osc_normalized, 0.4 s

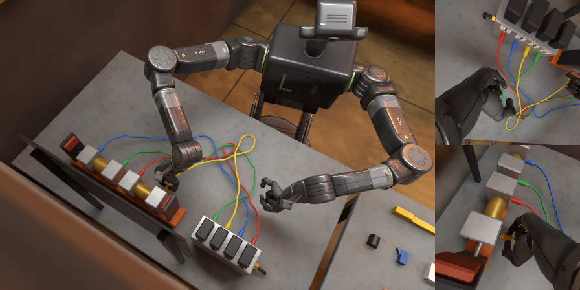R 572 -349 899, 42 20 -89, -30 -89 -34, 1, tips 16 35 105, 19 57 107, 6 45 63, -10 43 56, -22 42 51. L 511 -50 986, -43 -76 -48, -56 -18 81, 14, tips 17 -26 107, 18 -68 108, 6 -43 74, -10 -41 66, -21 -39 60. Base. Camera 855 -111 1943, -43 -11 -90, -29 96 2

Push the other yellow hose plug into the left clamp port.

[0.039, -0.006, 0.005, 0.014, 0.026, -0.023, 0.99, 0.000, 0.000, 0.000, 0.000, 0.000, 0.000, 0.000, 0.000, 0.000, 0.000, 0.000, 0.000, 0.000, 0.000, 0.000, -0.005, 0.001, 0.003, 0.000, 0.000, 0.000, 0.70, 0.000, 0.000, 0.000, 0.000, 0.000, 0.000, 0.000, 0.000, 0.000, 0.000, 0.000, 0.000, 0.000, 0.000, 0.000, 0.000, 0.000, 0.000]
